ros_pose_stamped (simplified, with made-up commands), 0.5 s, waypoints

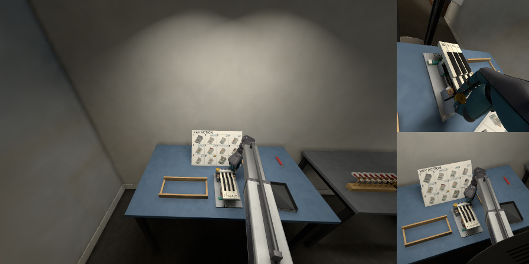R 697 -74 113, 5 -6 -100, -57 82 -8, 18, tips 17 31 122, 23 63 123, 6 65 123, -8 28 65, -17 31 57. Base. Camera 43 173 872, 83 2 -56, 3 -100 0
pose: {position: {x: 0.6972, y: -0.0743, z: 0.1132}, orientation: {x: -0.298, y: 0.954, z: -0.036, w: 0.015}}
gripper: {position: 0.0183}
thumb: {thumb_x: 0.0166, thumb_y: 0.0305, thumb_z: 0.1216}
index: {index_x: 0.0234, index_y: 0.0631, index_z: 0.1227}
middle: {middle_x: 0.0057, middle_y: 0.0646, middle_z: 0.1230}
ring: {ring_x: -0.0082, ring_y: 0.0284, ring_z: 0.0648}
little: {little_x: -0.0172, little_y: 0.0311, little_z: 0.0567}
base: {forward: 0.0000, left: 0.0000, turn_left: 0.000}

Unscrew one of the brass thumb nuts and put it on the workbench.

pose: {position: {x: 0.6985, y: -0.0734, z: 0.1141}, orientation: {x: -0.396, y: 0.917, z: -0.033, w: 0.015}}
gripper: {position: 0.0034}
thumb: {thumb_x: 0.0133, thumb_y: 0.0479, thumb_z: 0.1146}
index: {index_x: 0.0221, index_y: 0.0536, index_z: 0.1202}
middle: {middle_x: 0.0055, middle_y: 0.0548, middle_z: 0.1190}
ring: {ring_x: -0.0083, ring_y: 0.0284, ring_z: 0.0633}
little: {little_x: -0.0166, little_y: 0.0307, little_z: 0.0579}
base: {forward: 0.0001, left: -0.0001, turn_left: 0.000}
